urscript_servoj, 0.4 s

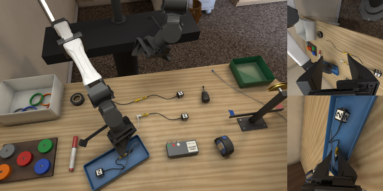R joints 20 77 29 32 87 -96, 729 -92 833, 61 29 -74, -65 -35 -68, 20. L joints 20 18 89 51 59 42, 397 58 996, 13 -60 -79, -22 76 -61, 75. Camera 913 -13 1532, -51 7 -85, 19 98 -3
servoj([0.3495, 1.3413, 0.5048, 0.5533, 1.5123, -1.6782]) # right
rq_move(187) # right
servoj([0.3471, 0.3069, 1.5582, 0.8851, 1.0270, 0.7295]) # left
rq_move(0) # left

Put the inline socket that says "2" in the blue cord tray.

servoj([0.3522, 0.9212, 0.9921, 0.4245, 1.5193, -1.6747]) # right
rq_move(62) # right
